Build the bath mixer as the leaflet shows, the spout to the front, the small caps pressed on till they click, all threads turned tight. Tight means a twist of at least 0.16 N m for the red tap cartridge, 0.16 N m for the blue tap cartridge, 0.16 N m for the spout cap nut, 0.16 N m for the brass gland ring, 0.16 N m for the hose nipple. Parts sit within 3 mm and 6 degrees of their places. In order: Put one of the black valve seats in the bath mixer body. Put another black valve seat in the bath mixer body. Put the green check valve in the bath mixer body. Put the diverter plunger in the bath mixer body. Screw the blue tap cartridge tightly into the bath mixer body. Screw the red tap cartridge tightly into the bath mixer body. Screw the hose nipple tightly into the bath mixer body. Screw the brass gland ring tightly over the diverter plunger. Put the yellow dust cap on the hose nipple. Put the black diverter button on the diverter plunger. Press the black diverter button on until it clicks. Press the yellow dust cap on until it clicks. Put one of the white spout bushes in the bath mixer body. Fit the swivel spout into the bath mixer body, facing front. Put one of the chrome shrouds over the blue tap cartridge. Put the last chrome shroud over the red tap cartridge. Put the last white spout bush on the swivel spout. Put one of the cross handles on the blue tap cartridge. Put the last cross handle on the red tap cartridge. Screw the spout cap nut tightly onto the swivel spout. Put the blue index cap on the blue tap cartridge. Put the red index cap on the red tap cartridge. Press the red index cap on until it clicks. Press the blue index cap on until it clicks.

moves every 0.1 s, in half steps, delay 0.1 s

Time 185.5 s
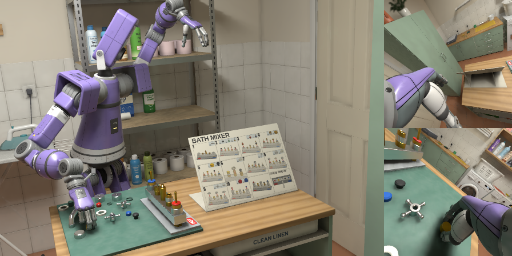C515 R398673591500600500551500414021t515528624i524564625m506564626r490540563e325622656 L501526752500600500416500554096t515512623i521394624m504394625r487393622e449514823

R518480503r500500497
R538474505498496501500
R560470505498494501500
R577466507500492500500r500501498
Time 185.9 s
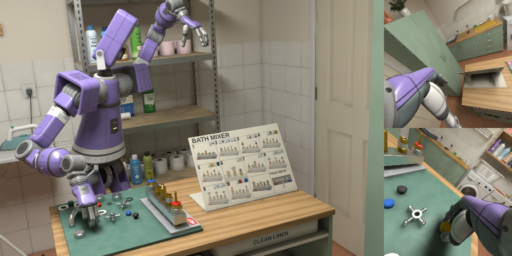C515 R402669591500600500552500415021t515528624i524564625m506563625r490540559e327622654 L501526752500600500416500553096t515512623i521394624m504394625r487393622e449514823

R589464511502490499500
R594464512500490500500
R599462512500490500500r500501499
R599464512500490500500
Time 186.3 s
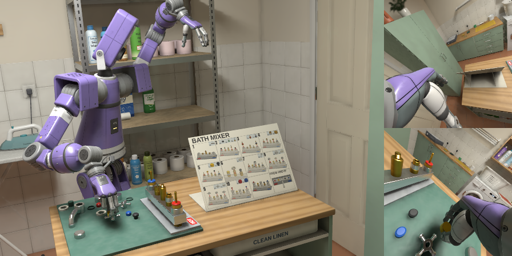C515 R421662593499600500558500418021t515528624i524564625m506563625r490541557e340623646 L501526752500600500416500553096t515512623i521394624m504394625r487393622e449513823

R601462511500490500500m500495498r500501499
R601462511499490498500r500501499
R599462512501490497500
R599464512502490499500
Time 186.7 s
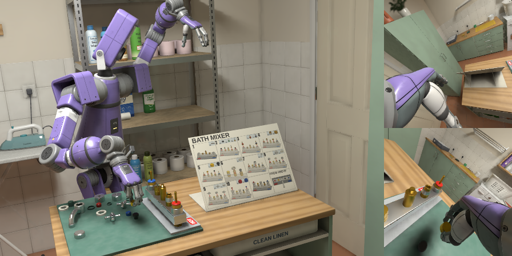C515 R443653596499600499563500423021t515527624i524564625m506563625r490542556e359624640 L501526752500600500416500553096t515512623i521394624m504394625r487393622e449513823

R593466511500490500500
R586470510499490498500
R572480510499492498500
R553490505
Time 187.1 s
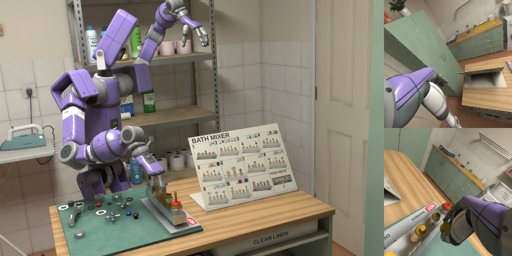C515 R464646598499600500569500428021t515527624i524564625m506563625r490543556e379621638 L501526752500600500416500553096t515512623i521394624m504394625r487393622e449513823

R530500503499498498500
R513506502
R504506500
hold
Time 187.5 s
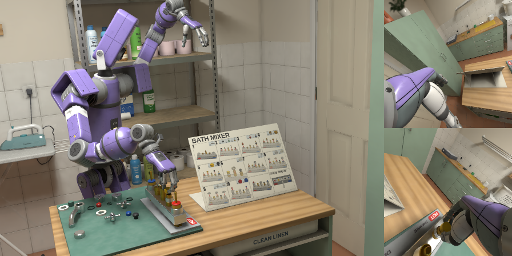C515 R472645599500600499571500429021t515527624i524564625m506563625r490543556e386620639 L501526752500600500416500554096t515512623i521394624m504394625r487393622e449514823

R500500500
hold
hold
R500504500
R501510502
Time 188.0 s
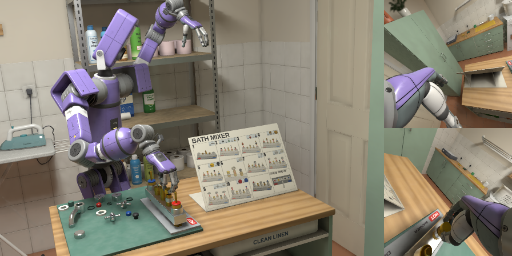C515 R472646599500600499571500429021t515527624i524564625m506563625r490543556e387620639 L501526752500600500416500554096t515512623i521394624m504394625r487393622e449514823

R501512502
R500510500
R498506501
R498504501501500502500
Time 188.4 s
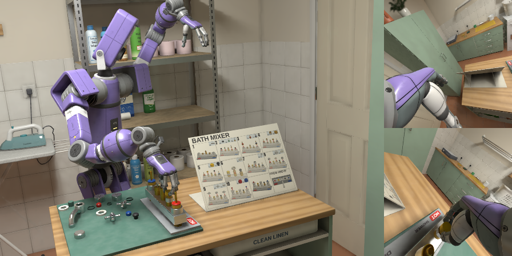C515 R472648599500600499571500429021t515527624i524564625m506563625r490543556e386621639 L501526752500600500416500554096t515512623i521394624m504394625r487393622e449514823

hold
hold
hold
R500504500
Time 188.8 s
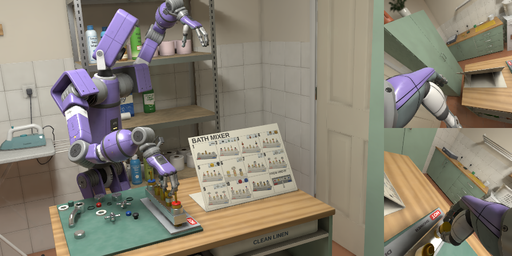C515 R472648599499600500571500429021t515528624i524564625m506563625r490543556e386621640 L501526752500600500416500554096t515512623i521394624m504394625r487393622e449514823

R500510500502500499500
hold
hold
R501500502499498498500
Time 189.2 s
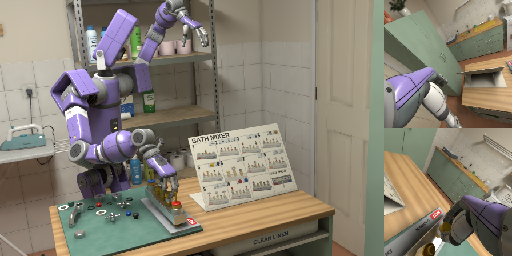C515 R472650599500600501571501429021t515528624i524564625m506563625r490543556e386621640 L501526752500600500416500554096t515512623i521394624m504394625r487393622e449514823

hold
hold
Rt500505499i499497499m500496498
Rt500502500i500499500m500499500
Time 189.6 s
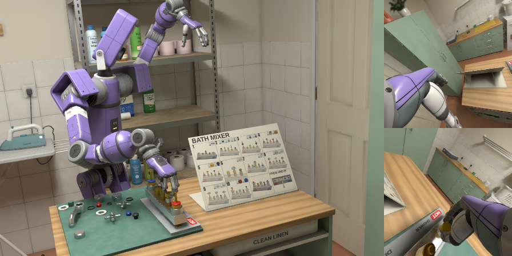C515 R472650599500600500571500430021t515527624i523563625m506563625r490543556e386621640 L501526752500600500416500554096t515512623i521394624m504394625r487393622e449514823

Rt500499500i500501500m500501500
Rt500499500i500502500m500501500
R500496500t500498500i500502500m500502500
R500492500t501498500i500503500m500502500
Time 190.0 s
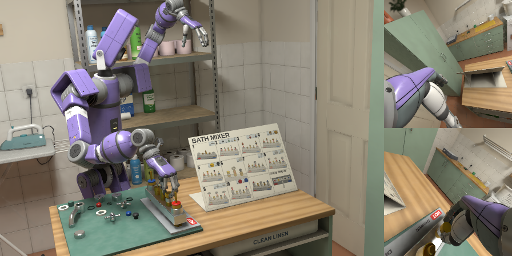C515 R472650599500600500571500430024t514526624i523565625m506565625r490543556e386621640 L501526752500600500416500554096t515512623i521394624m504394625r487393622e449514823

R500482500t501495500i500506500m500507500r500499502
R496476500t501496500r500499505
R479478504501490502500i500504500r500498506
R459486509501478502500t500501500i501500500m501500500r500498506
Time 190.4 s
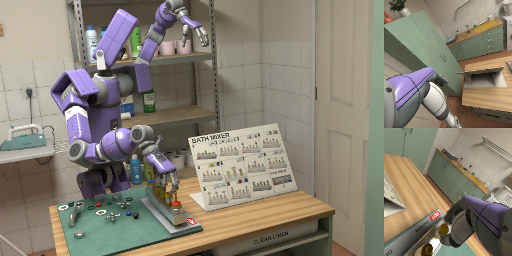C515 R471646599500600500572500431034t515522624i523571625m506571625r490541559e386620639 L501526752500600500416500553096t515512623i521394624m504394625r487393622e449514823

R435506512500468500500t500502500i500499500r500499505
R420522514500458500500r500500504
R409532516500452500500
R407538517502452499500
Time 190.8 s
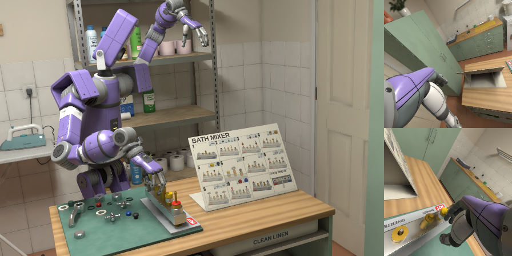C515 R456648602500600500588500453032t515523624i524570625m507570625r490540565e370621637 L501526752500600500416500554096t515512623i521394624m504394625r487393622e449514823

R418548515503458501500
R433558513501464502500
R458556507500478500500
R479548504500490500500
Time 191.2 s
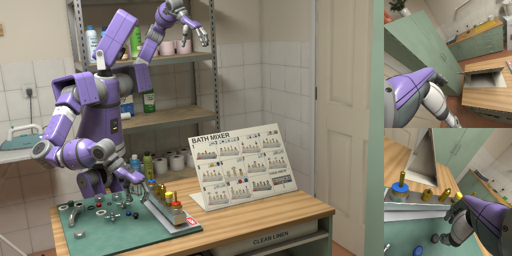C515 R440659606500600500598500480032t515523624i523570625m507570625r490540566e350619638 L501526752500600500416500554096t515512623i521394624m504394625r487393622e449514823

R492532502
R498518501
R500510500
hold
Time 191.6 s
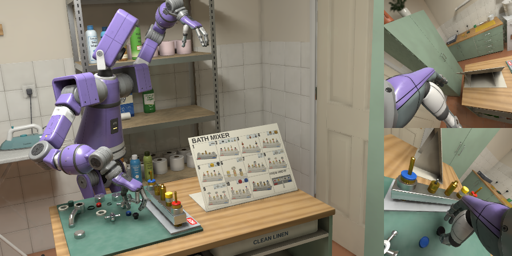C515 R438665606500600500599500483032t515523624i523570625m507570625r490540566e347620640 L501526752500600500416500554096t515512623i521394624m504394625r487393622e449514823

hold
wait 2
R500506500500504500500
R500514500500508500500
R499524498500510500500
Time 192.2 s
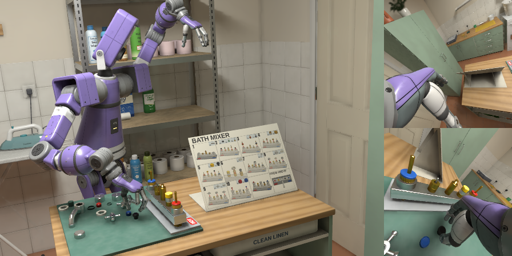C515 R438666606500600500598500481032t515523624i523570625m507570625r490540566e347620640 L501526752500600500416500554096t515512623i521394624m504394625r487393622e449514823

R499528498500510500500
R500524500
R500518500t500502500i500498500m500497500
R500510500500500500500t500505500i500496500m500495500
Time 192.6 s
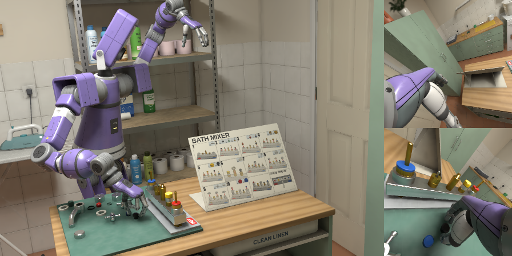C515 R438671606500600500597500476032t515523624i523570625m507570625r490540566e348623642 L501526752500600500416500554096t515512623i521394624m504394625r487393622e449514823

Rm500495500
Rt500504500i500496500m500495500
Rt500504500i500496500m500495500
Rt500504500i500496500m500495500
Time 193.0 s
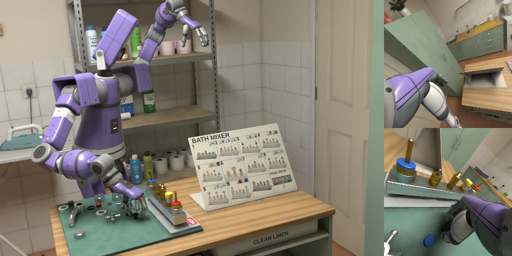C515 R438672606500600500597500476022t515528624i523565625m507564625r490540566e348623642 L501526752500600500416500554096t515512623i521394624m504394625r487393622e449514823

Rt500499500i500496500m500499500
Ri500496500
Rt500504499i500500499m499497499
Rt501511497i500499499m499495498r500500498
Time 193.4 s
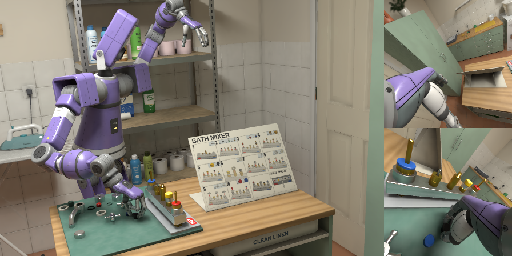C515 R438672606500600500597500476020t515527625i524562625m507563626r490540566e348623642 L501526752500600500416500554096t515512623i521394624m504394625r487393622e449514823

Rt501510498r500500497
hold
Rt500508498i499497499m500495498r500500497
Ri499496499r500500497
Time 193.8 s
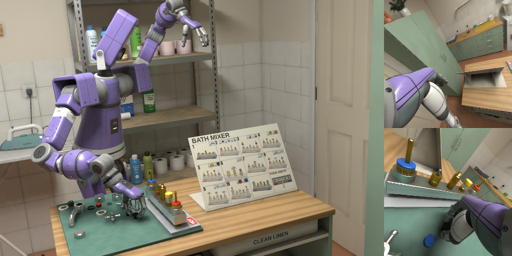C515 R438672606500600500597500476017t516530624i524563625m506562626r490540563e348623642 L501526752500600500416500554096t515512623i521394624m504394625r487393622e449514823

R502494499500502500500
R503486501500504500500r500500497
R510474508500508500500t500509498m500494498
R518462517500512500500r500501497
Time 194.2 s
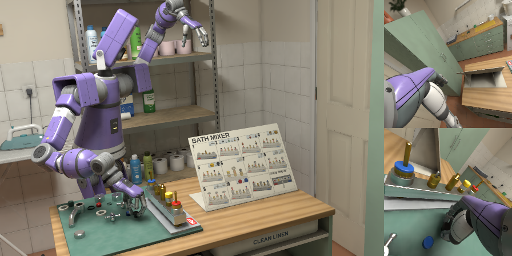C515 R439670606500600500596500473017t516530624i523563625m506562625r490540560e348623642 L501526752500600500416500554096t515512623i521394624m504394625r487393622e449514823

R529446529500516500500
R537436538500522500500r500501498
R544428545500528500500t500511497i499496499r500501499
R548426548500530500500m500493497r500501499
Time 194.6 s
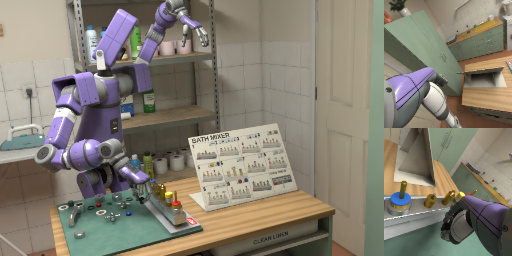C515 R445657613500600500592500460017t516530624i523563625m506562626r490542557e352624642 L501526752500600500416500553096t515512623i521394624m504394625r487393622e449513823

R551426548500530500500r500501499
R547434546500528500500
R537460538500522500500
R527486528500516500500
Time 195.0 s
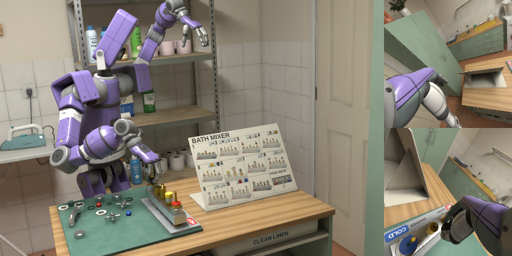C515 R456642623500600500581500441017t516530624i523563625m506562626r490543556e366627642 L501526752500600500416500553096t515512623i521394624m504394625r487393622e449513823

R514502515
R505508504500502500500
R500510500
hold
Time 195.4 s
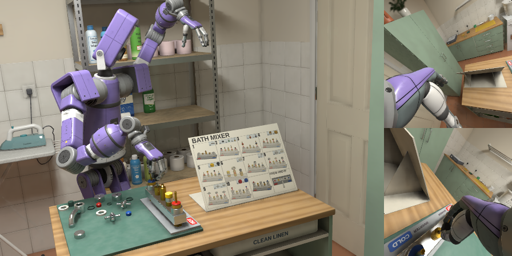C515 R458643626500600500577500436017t516530624i523563625m506562626r490543556e372628644 L501526752500600500416500554096t515512623i521394624m504394625r487393622e449514823

hold
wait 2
R500506500
R500510500
R500512500503502501500
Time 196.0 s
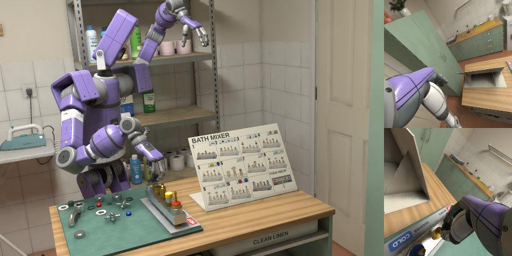C515 R459644626500600500577500437017t516530624i523563625m506562626r490543556e372628644 L501526752500600500416500554096t515512623i521394624m504394625r487393622e449514823

R501510502
R501506502500500500500
hold
R500502500
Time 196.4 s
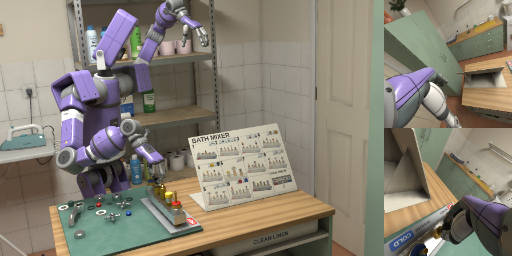C515 R459646626500600501577501436017t516530624i523563625m506562625r490543556e371629645 L501526752500600500416500554096t515512623i521394624m504394625r487393622e449514823

hold
R500500500
hold
hold
R500504500
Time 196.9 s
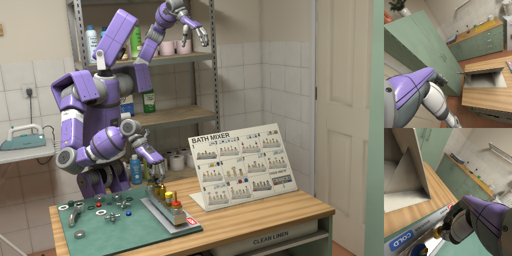C515 R459646626500600500577500436017t516530624i523563625m506562625r490543556e371629645 L501526752500600500416500554096t515512623i521394624m504394625r487393622e449514823

R500506500
R500506500
hold
Rt499511497
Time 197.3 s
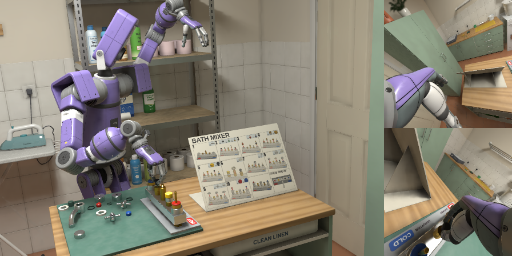C515 R459647626500600500577500436017t516530624i523563625m506562625r490543556e371629645 L501526752500600500416500554096t515512623i521394624m504394625r487393622e449514823

hold
hold
Rt500505499i500498500m500496499
Rt501500500i500501500m500499500
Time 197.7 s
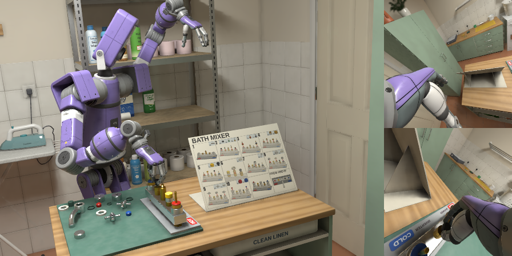C515 R459647626500600500577500436017t515530624i523563625m506562625r490543556e371629645 L501526752500600500416500554096t515512623i521394624m504394625r487393622e449514823

Rt500499500m500501500
Rt500499500i500502500m500502500
R500496500t500498500i500502500m500502500
R500492500t500497500i500503500m500503500
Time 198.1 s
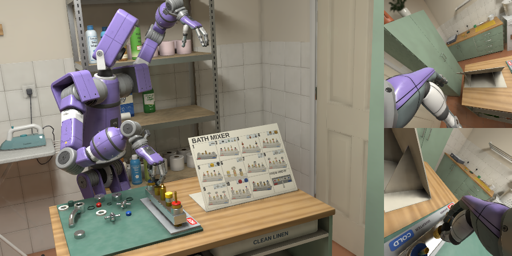C515 R459647626500600501577500436021t515528624i523564625m506564626r490543556e371629645 L501526752500600500416500554096t515512623i521394624m504394625r487393622e449514823

R500482500499500498500t500495500i500505500m500507499r500499504
R500472500r500498506
R500464500m500504500r500497507
R500462500m500501500r500499506
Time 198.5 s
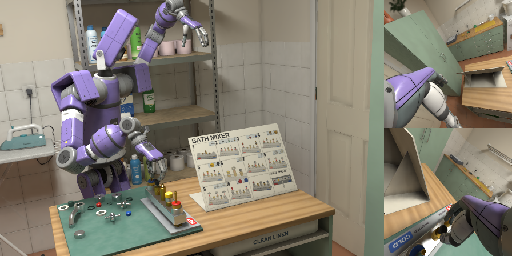C515 R459642626501600500577499436031t515524624i523569625m506570625r490541560e372628644 L501526752500600500416500554096t515512623i521394624m504394625r487393622e449514823

R500468500i500501500r500500504
R500478500
R500488500r500500501
Rr500500501
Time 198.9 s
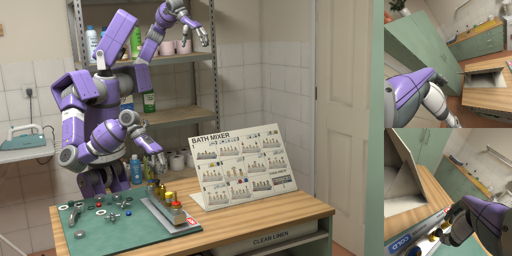C515 R459636626501600500577499436032t515523624i523570625m506570625r490540565e374626642 L501526752500600500416500554096t515512623i521394624m504394625r487393622e449514823

hold
hold
Rt504502500i501504501m500501500
Rt527514498i502524500m500514503r500499507
Rt547534486i503547492m500541502r498508533
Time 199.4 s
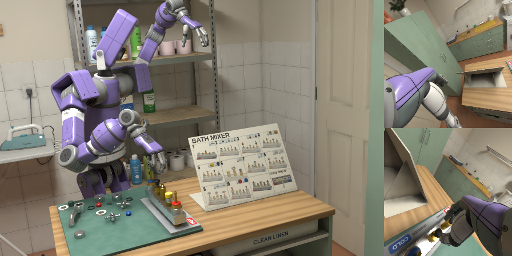C515 R459636626501600500577500436033t518524625i524573626m506571625r490540566e375626642 L501526752500600500416500554096t515512623i521394624m504394625r487393622e449514823

Rt548553469i502557480m499560493r495550553
Rt523561457i501548474m498561479r492594532
Rt496551461i500526481r492595498
Rt485531476i500511489m499518487r498559477
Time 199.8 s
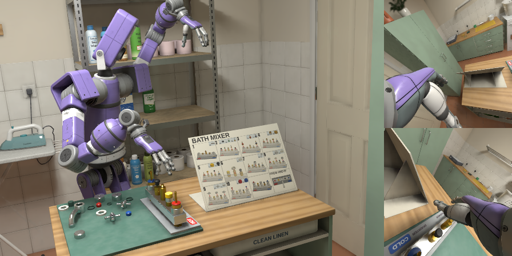C515 R459636626501600500577500436039t571583590i527636605m505638616r483607620e375626642 L501526752500600500416500554096t515512623i521394624m504394625r487393622e449514823

Rt492511491i499500500m499504497
Rt497495504i493478517m499482511r502496503
Rt495480512i490445529m499429514r503455521
Rt484466513i493420522m501402481r506411504
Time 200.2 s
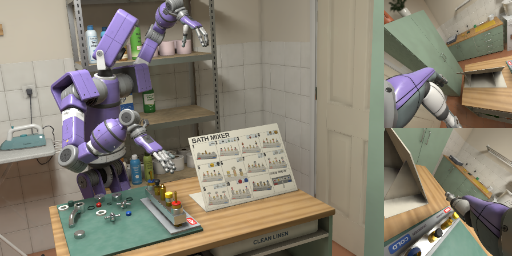C515 R459636626501600500577500436019t558599578i522629611m504636616r483638603e375626642 L501526752500600500416500554096t515512623i521394624m504394625r487393622e449514823

Rt472456504i497429507m502423458r507411466
Rt471462495i500458497m502465453r505443450
Rt478473494i500488497r502483464
Ri500499500
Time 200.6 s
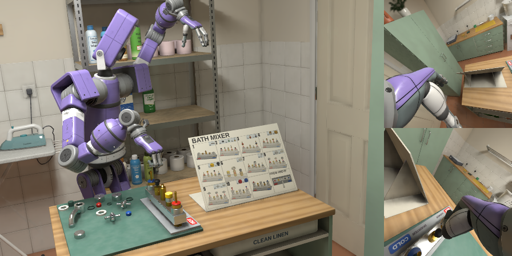C515 R459636626501600500577500436000t531554585i518546624m506545579r490541576e375626642 L501526752500600500416500554096t515512623i521394624m504394625r487393622e449514823

Rt491493498i499506502r500500494
R499506498t492496495i498508502
R495516496t493493497
R492518495498500501500t497497498i500500499r500500499
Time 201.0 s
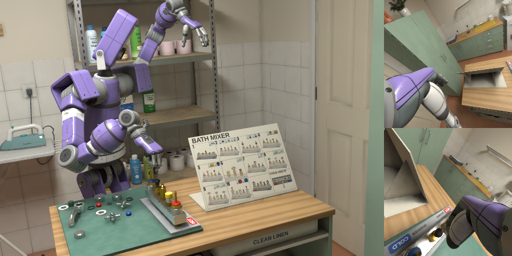C515 R458637626501600500577500436000t523546583i517548624m506544575r490540567e374626642 L501526752500600500416500554096t515512623i521394624m504394625r487393622e449514823

R495514496t499498499i500499499
R499508498i499500500
R500504500501500502500i500501501
Rt499501499
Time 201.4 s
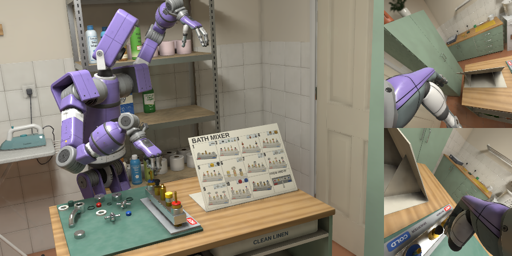C515 R458639625500600499577500436000t522544581i517548624m506544575r490540566e372627643 L501526752500600500416500554096t515512623i521394624m504394625r487393622e449514823

Ri500499500
Ri500497500
hold
hold
R500508500i500501501
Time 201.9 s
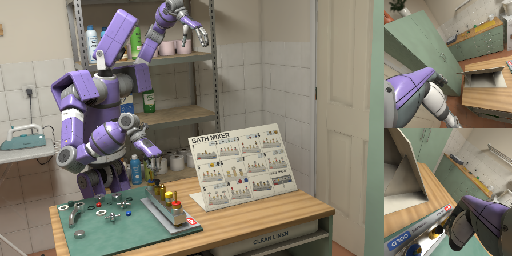C515 R458639625499600500577500436000t521544581i517547624m506544575r490540566e373627643 L501526752500600500416500554096t515512623i521394624m504394625r487393622e449514823

R499518498
R499520498
R498518501
R498518501
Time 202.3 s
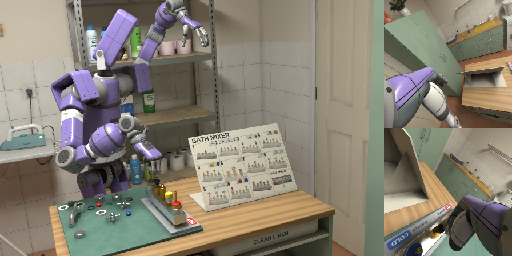C515 R457642625499600500577500436000t521544580i518547624m506544575r490540566e372628643 L501526752500600500416500554096t515512623i521394624m504394625r487393622e449514823

R498516501
R497518502
R496522505
R496524505501500502500
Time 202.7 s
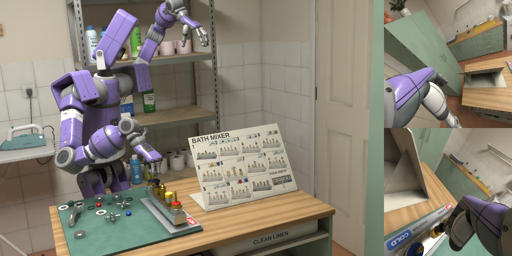C515 R457644625501600499577499436000t521544580i518545624m506544575r490540566e370628644 L501526752500600500416500554096t515512623i521394624m504394625r487393622e449513823

R496528505
Ri499503501
R496528505
Ri499504501
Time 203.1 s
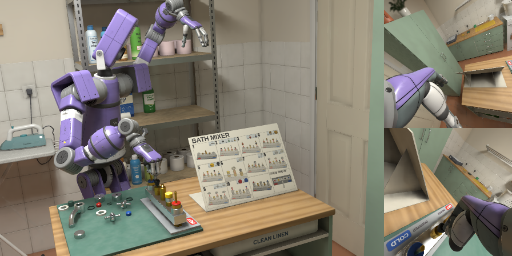C515 R457644625502600499577498436000t521544580i518545623m506544575r490540566e370629644 L501526752500600500416500554096t515512623i521394624m504394625r487393622e449513823

R495528503
hold
Ri498508503
hold
R497520502i498509503
R498512501i499506502
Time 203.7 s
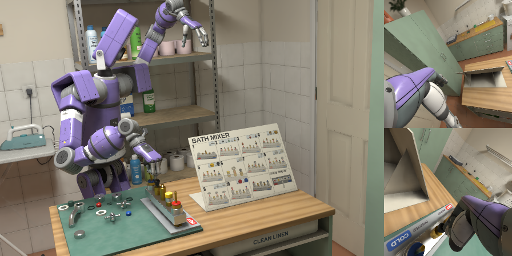C515 R457644625502600499577498436000t521544580i518545624m506544575r490540566e370629644 L501526753500600500416500554096t515512623i521394624m504394625r487393622e449514823

R500506500503500505500i499507502
R502498496
R507488489502506503500
R515480474501514502500i499504501
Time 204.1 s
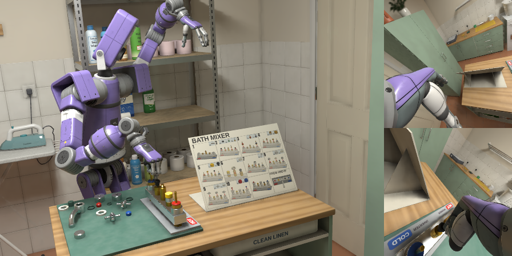C515 R457644625500600500577500436000t521544580i517549625m506544575r490540566e371628644 L501526752500600500416500554096t515512623i521394624m504394625r487393622e449514823

R526482451501526502500i500499500
R535492431501538502500
R541496421498546501500i500499500
R543498417498548501500i500499500
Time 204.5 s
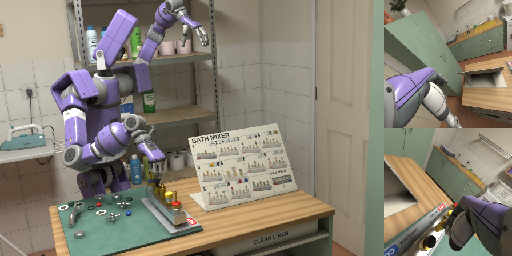C515 R462640615499600502563502423000t521544580i517549625m506544575r490540566e381625642 L501526752500600500416500553096t515512623i521394624m504394625r487393622e449514823

R534502432500538500500
R523508453499528498500
R512512474497516499500
R505512490498506501500
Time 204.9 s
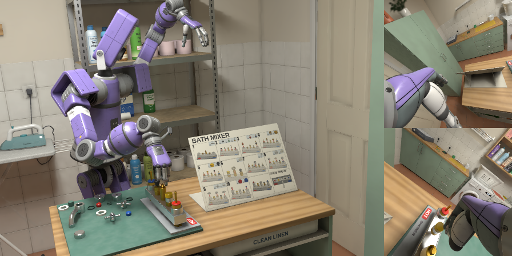C515 R470641600499600503538503408000t521544580i517548625m506544575r490540566e394620642 L501526752500600500416500553096t515512623i521394624m504394625r487393622e449513823

R502508496
hold
hold
hold
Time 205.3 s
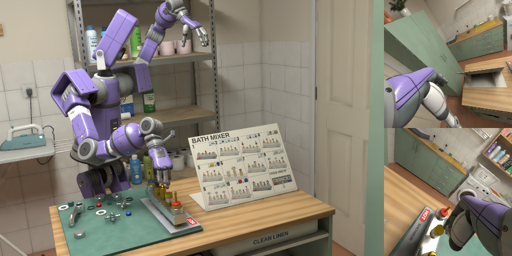C515 R471642598498600502535502407000t521544580i517548625m506544575r490540566e395620642 L501526752500600500416500554096t515512623i521394624m504394625r487393622e449514823

R500502500
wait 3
R498510501499502498500
R498520501
R498522501
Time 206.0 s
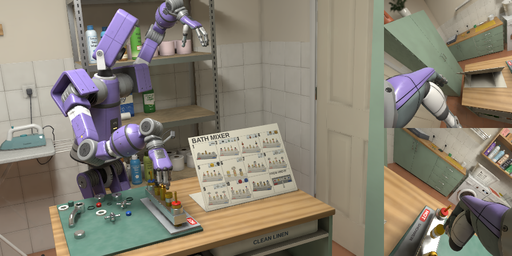C515 R470644599499600501535502406000t521544580i517548625m506544575r490540566e395621643 L501526752500600500416500554096t515512623i521394624m504394625r487393622e449514823

R500520500
R499518503499500498500
R498516504
R496522505
